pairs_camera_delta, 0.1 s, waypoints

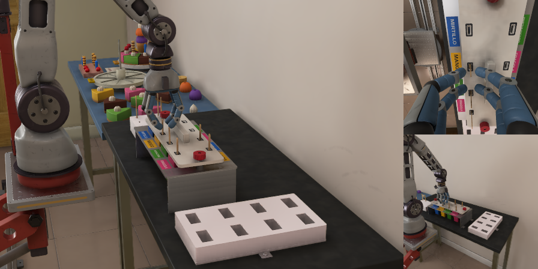R -103 -34 1643, 3 94 33, 95 -13 28, 16, tips 18 -16 147, 18 16 147, -18 15 146, -18 -15 146. Camera 698, -1 -94 -35

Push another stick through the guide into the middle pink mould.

position x=-3 y=-26 z=+23 grip=-1 thumb thumb_x=+0 thumb_y=+0 thumb_z=+0 index index_x=+0 index_y=+0 index_z=+0 middle middle_x=+0 middle_y=+0 middle_z=+0 ring ring_x=+0 ring_y=+0 ring_z=+0
